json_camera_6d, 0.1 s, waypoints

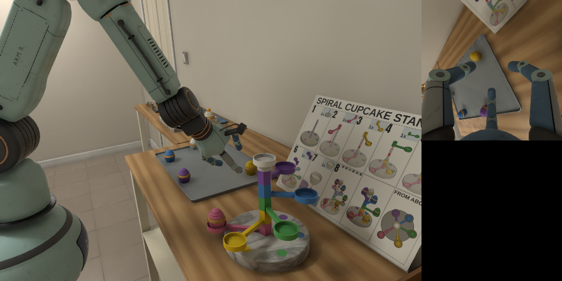R 59 53 857, 52 51 69, -47 84 -27, 66, tips 0 -41 147, 36 21 147, -35 20 147. Base. Camera 1344, -8 -94 -33
{"arm": {"position": [0.059, 0.053, 0.857], "rotation": [0.712, 0.185, -0.677, -0.470, 0.842, -0.265], "gripper": 0.066, "thumb": [0.000, -0.041, 0.147], "index": [0.036, 0.021, 0.147], "middle": [-0.035, 0.020, 0.147]}, "base": [0.000, 0.000, 0.000]}

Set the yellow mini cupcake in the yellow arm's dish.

{"arm": {"position": [0.094, 0.049, 0.928], "rotation": [0.756, 0.166, -0.633, -0.430, 0.855, -0.291], "gripper": 0.065, "thumb": [0.000, -0.041, 0.147], "index": [0.036, 0.021, 0.147], "middle": [-0.036, 0.021, 0.146]}, "base": [0.000, 0.000, 0.000]}
